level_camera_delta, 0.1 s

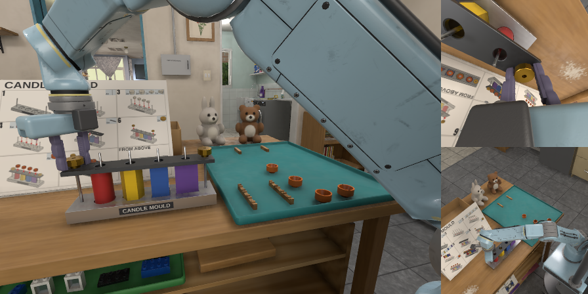R -265 122 389, 0 100 -1, -48 -1 -88, 29. Base. Camera 232, 0 25 97, 100 1 0

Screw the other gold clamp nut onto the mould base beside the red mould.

R496500502500470500494 B500500500
